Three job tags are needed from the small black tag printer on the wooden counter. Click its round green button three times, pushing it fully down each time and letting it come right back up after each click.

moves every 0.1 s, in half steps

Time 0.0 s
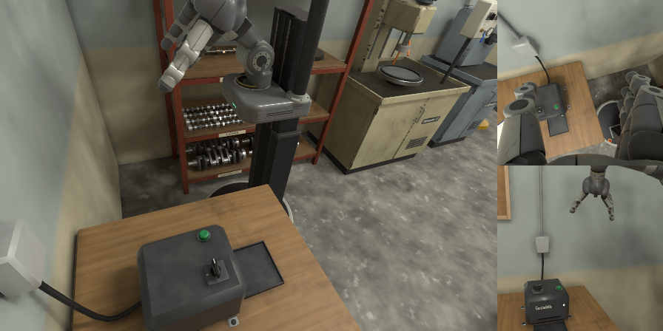C542 R471548381439578490491506599152t500408676i530590678m500590678r470590678e461508471

hold
Rt500509504i500495502m500495502r500495502
Rt500540512i500476509m500476509r500476509
Rt500581510i500449513m500449513r500449513
Rt500612491i500435509m500435509r500435509
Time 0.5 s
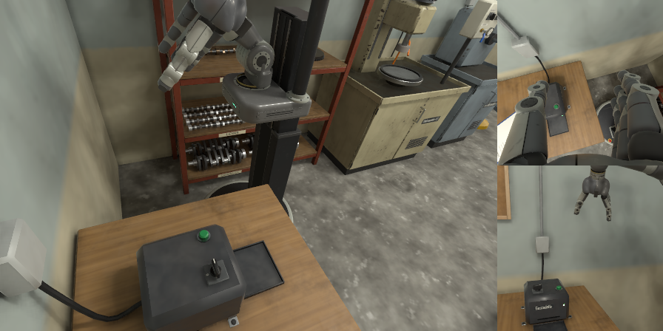C542 R471548381439578490491506599106t500440687i530569687m500569687r470569687e461508471

Rt500604474i500443502m500443502r500443502
Rt500569472
Rt500535480i500489499m500494500r500489499
Rt500519489i500498499m500486498r500498499
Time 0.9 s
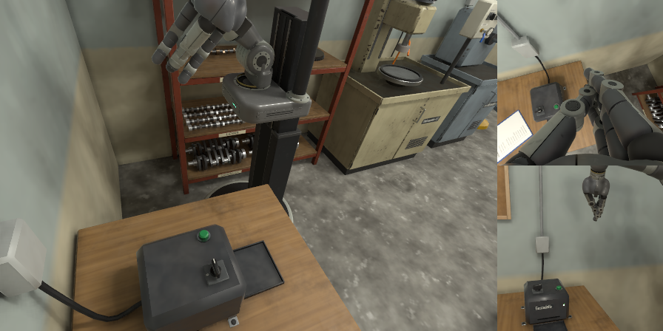C542 R471548381439578490491506599000t500519676i530515689m500535692r470515689e461508471

Rt500511492i500495490m500476488r500495490
Rt500493498i500493469m500471468r500493469
Rt500480501i500501450m500475448r500501450
Rt500478501i500508456m500481452r500508456
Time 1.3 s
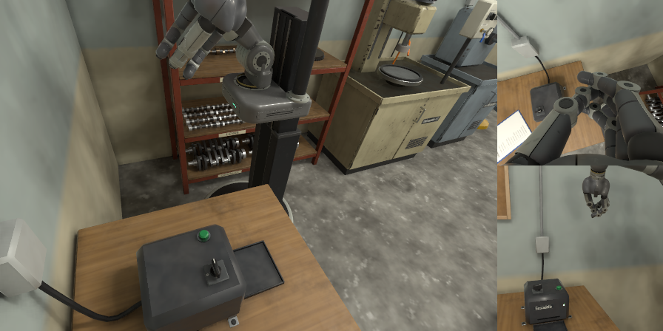C542 R471548381439578490491506599000t500522670i530504659m500537676r470504659e461508471

Ri500510475m500481462r500510475
Rt500494499i500505492m500493482r500505492
Rt500493500i500503497m500501496r500503497
Rt500499497m500499495
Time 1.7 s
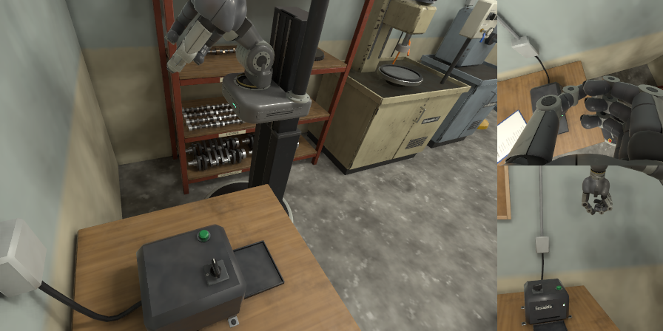C542 R471548381439578490491506599000t500502674i530513633m500518638r470513633e461508471

R504514495499498498500t500496501m500498495
R508534486497496492500t500498502m500498496
R513560475497494488500
R518580465495492484500m500499499
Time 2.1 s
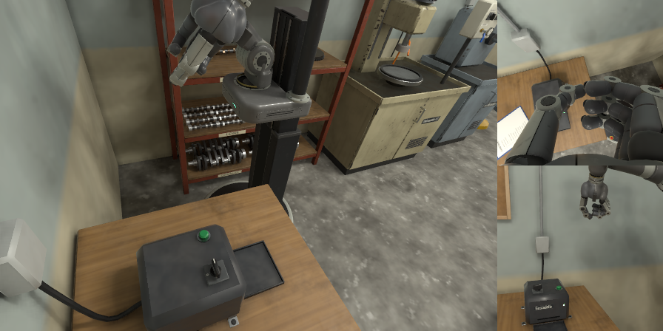C542 R473555378443581487488508599000t500499675i530514632m500516633r470514632e456513468

R522590460494490483500t500501501e446582456
R522594460493490481500
R522594460493490481500m500499499
R523592462493490481500
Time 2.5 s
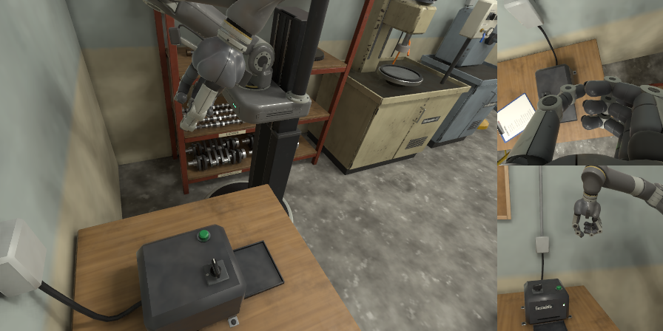C542 R478576369456587479483514597000t500499676i530514632m500515633r470514632e446531458

R523592462493488481500e461598468
R522592460493488481500e465602470
R520592461493490481500e472602475
R522592460493490481500
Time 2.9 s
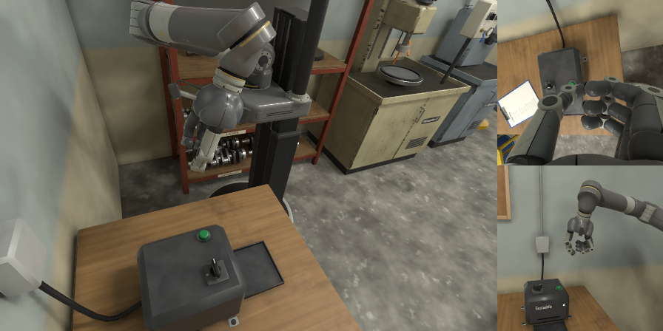C542 R484597360470591472478522595000t500500676i530514632m500515632r470514632e439552451

R522594460493490481500
R520594461491490482500
R520586464492490484500e490600492
R517576468492490484500
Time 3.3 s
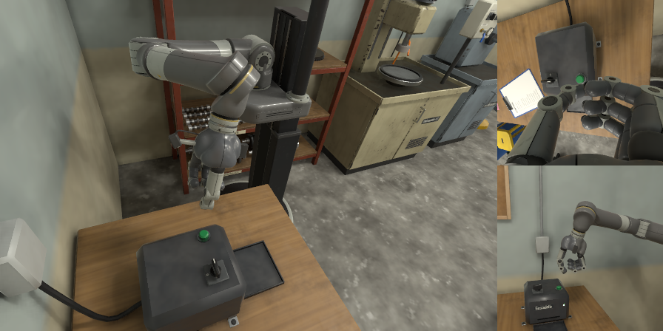C542 R489617351485593466475529592000t500500676i530514632m500514632r470514632e436574448

R513562473494492487500
R508544483496496490500
R505524490497498495500
hold
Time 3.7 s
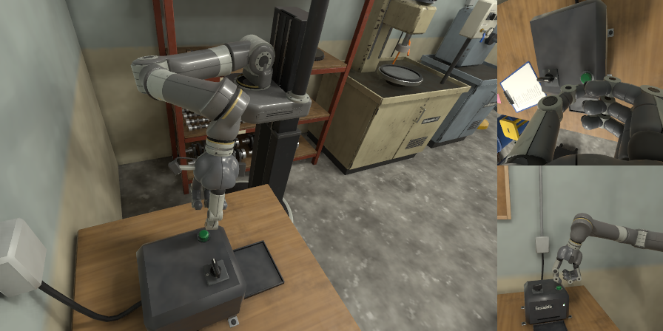C542 R492628347493593463473534590000t500500676i530514632m500514632r470514632e436585447

R498502501
R498500501
hold
R497500499
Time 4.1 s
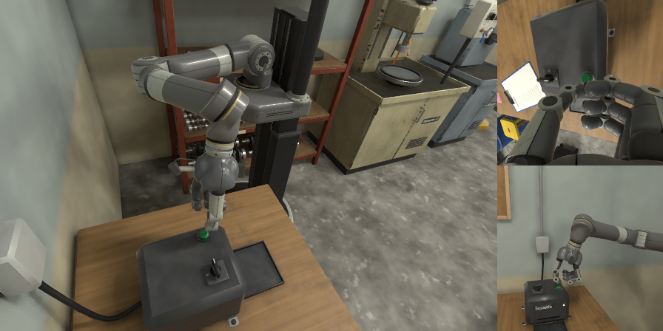C542 R491628346493593463473534590000t500500676i530514632m500514632r470514632e436585448

R493502500
R490504499
R489504498
R491504496
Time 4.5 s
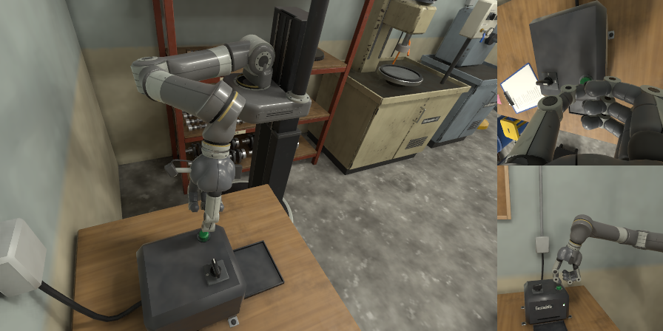C542 R489629346493593463473534590000t500500676i530514632m500514632r470514632e436586448

R492506498
R492506498
R492506498
R492506498
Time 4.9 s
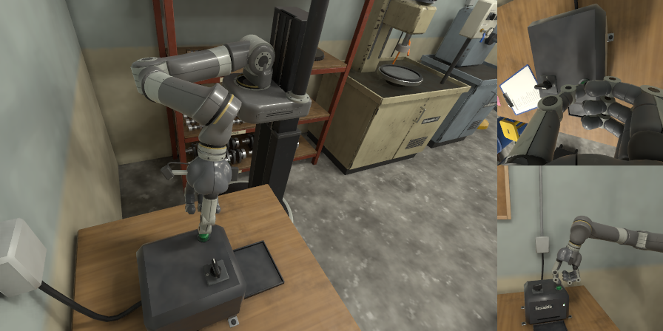C542 R487630345493593463473534590000t500500676i530514632m500514632r470514632e435587449

R493508500
R494508499
R497508499
R500510500
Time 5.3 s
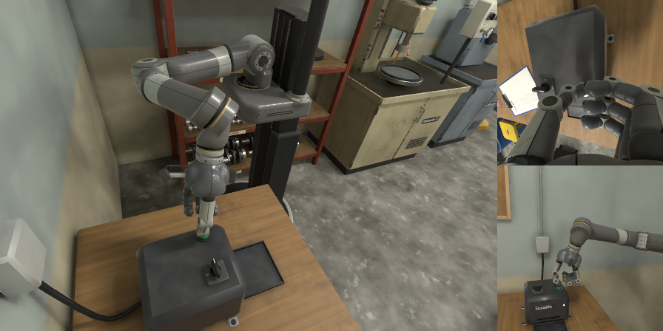C542 R486632345493593463473534590000t500500676i530514632m500514632r470514632e435588450

R500512500
R500512500
R500512500e499514503
R501516502e499514503
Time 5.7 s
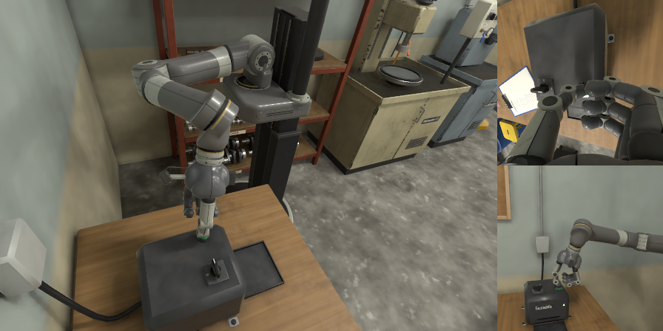C542 R486633345493592462473535590000t500500675i530514632m500514632r470514632e435589450

R500500500500500500500
hold
Rt500501501
hold
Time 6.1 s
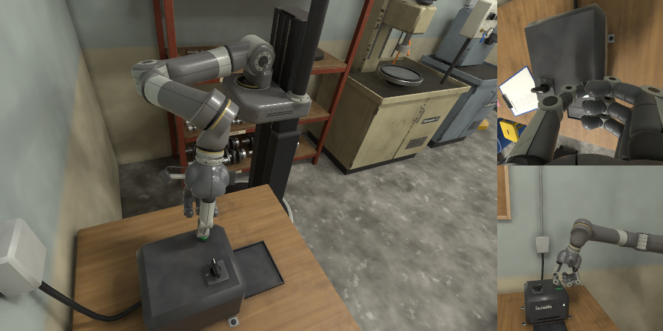C542 R486633345493592462473535590000t500500676i530514632m500514632r470514632e435589450

hold
hold
R501490502502500499500
R499478503t500499500
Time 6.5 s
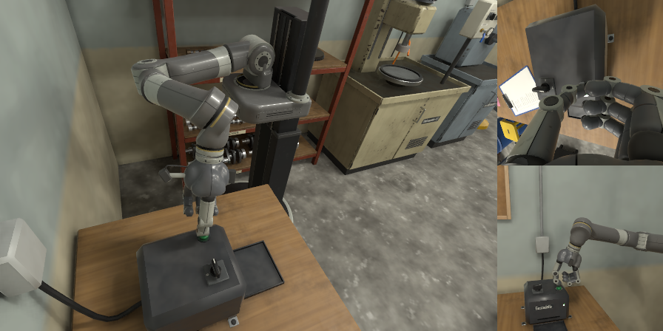C542 R486631345494593463473534590000t500500677i530514632m500514632r470514632e435588450

R500476500
R500478500
R500484500
R500490500
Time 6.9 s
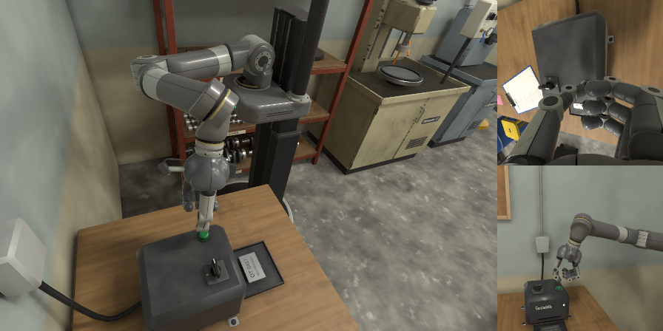C542 R486627345494593463473534590000t500500676i530514632m500514632r470514632e435585450

hold
R500498500
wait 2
R500510500
R500522500
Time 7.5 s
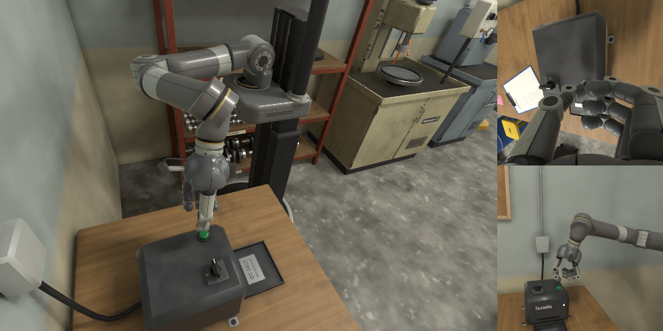C542 R487628345494593463473534590000t500500676i530514632m500514632r470514632e435585449

R500530500
R501530502
R501522502
R498512501
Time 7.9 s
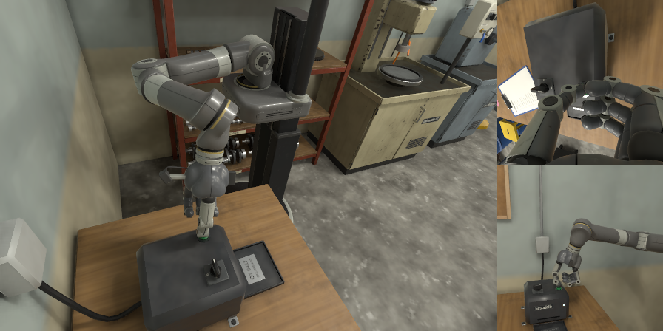C542 R487633345494592462473535590000t500500676i530514632m500514632r470514632e435588450

R498496501
R500484500
R500480500
R500484500
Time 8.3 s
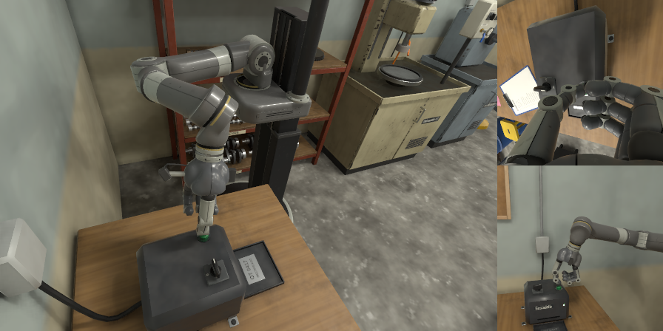C542 R487630345494593463473534590000t500500676i530514632m500514632r470514632e435586450

R500486500e502496496
R500488500e502496496
R500492500e500496500
R500492500e500498500
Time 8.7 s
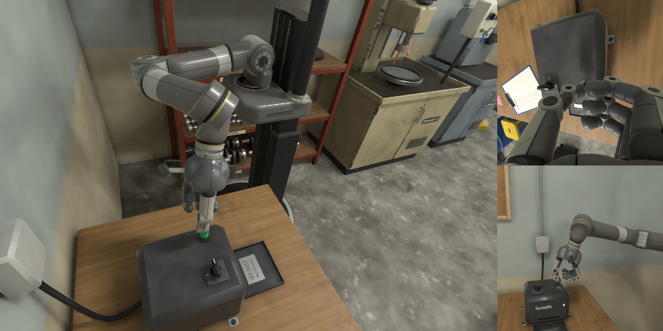C542 R487628345494593463473534590000t500500676i530514632m500514632r470514632e435585449

R500494500
R500496500
hold
R499498503
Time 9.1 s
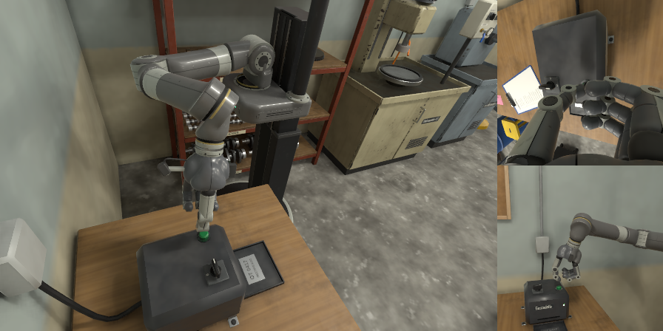C542 R487627345494593463473534590000t500500676i530514632m500514632r470514632e435585449

hold
R500498500
hold
hold
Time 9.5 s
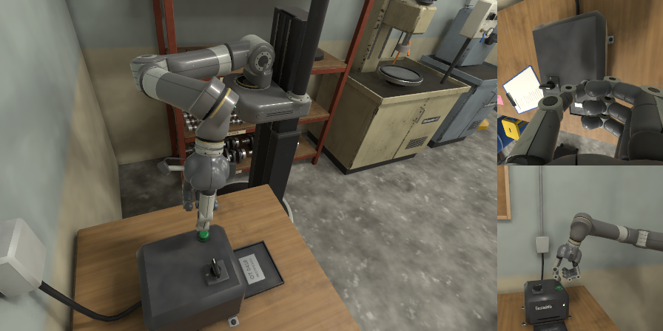C542 R486627345494593463473534590000t500500676i530514632m500514632r470514632e435585449

R500510500
R500522500
R500530500
R500530500
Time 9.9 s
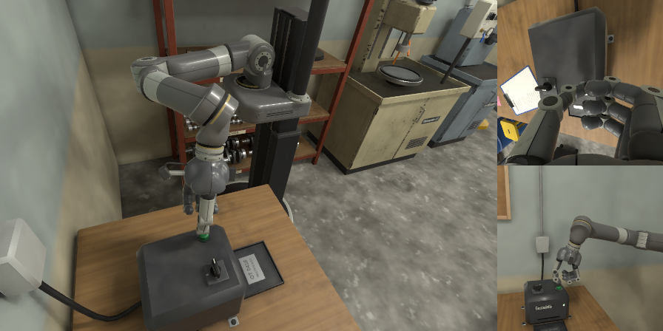C542 R486631345494593463473534590000t500500676i530514632m500514632r470514632e435587450

R501522502
R499512503
R499494503
R501476502
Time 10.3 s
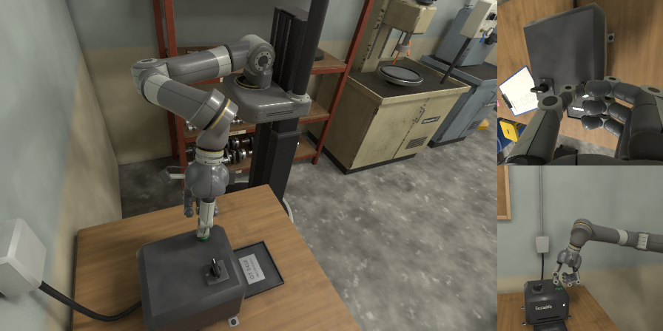C542 R486633345494592463473535590000t500499676i530514632m500514632r470514632e435588450

R500454504t500501499e503474493
R501438513
R507430529
R508430542
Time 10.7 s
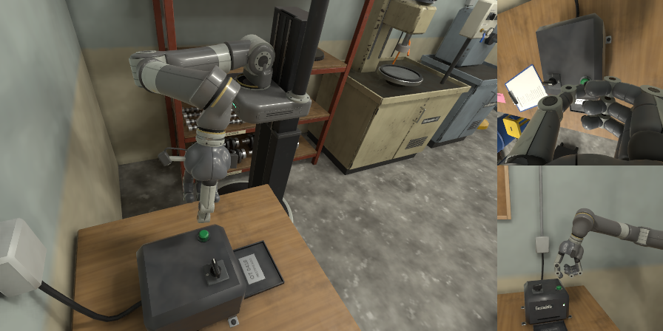C542 R487620349494592462473535590000t500500676i530514632m500514632r470514632e434580451

R508438550e488464522
R509448548e490472521
R507464538e492478517
R503478524e496484509
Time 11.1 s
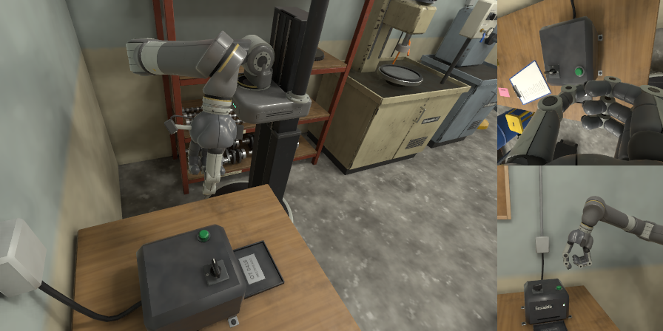C542 R489609359493592462473535590000t500500675i530514632m500514632r470514632e431574456

R502490511e499492503
Re500500500
hold
hold
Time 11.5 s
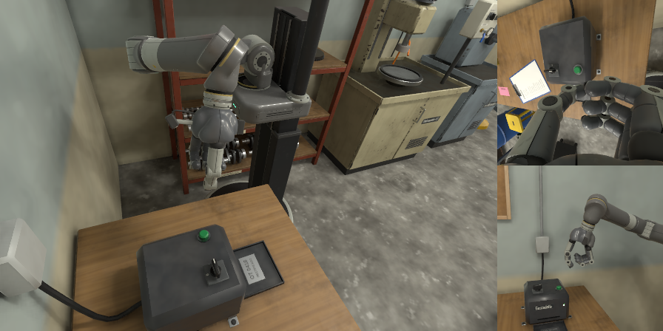C542 R489607360494593463473534590000t500500675i530514632m500514632r470514632e431573456

Rt500499501i500500501m500500501r500500501
Rt500487506i500504514m500504514r500504514
Rt500457510i500524537m500524537r500524537
Rt500434507i500556544m500556544r500556544
Rt500425497i500567529m500567529r500567529
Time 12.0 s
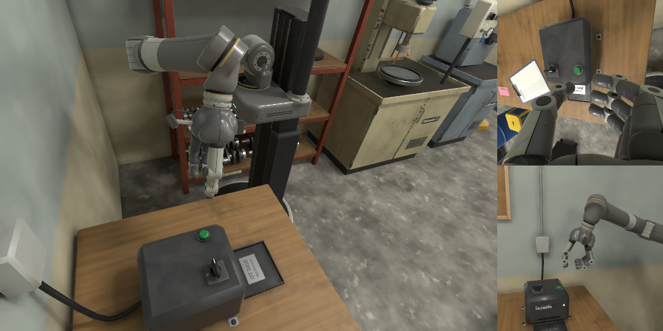C542 R489607360494593463473534590049t500467686i530539670m500539670r470539670e431573456

Ri500547510m500547510r500547510
Rt500464490
Ri500509498m500509498r500509498
Rt500492496
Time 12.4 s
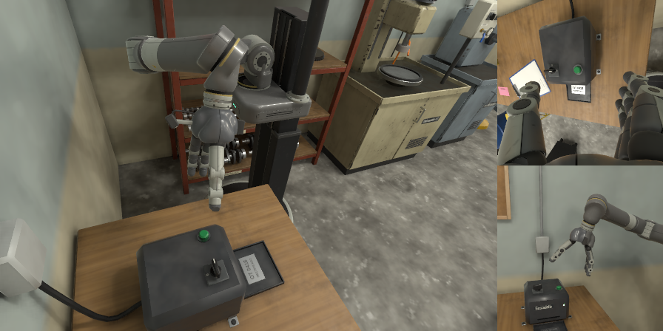C542 R489607360494593463473534590152t500410678i530587679m500587679r470587679e431573456

hold
hold
hold
hold
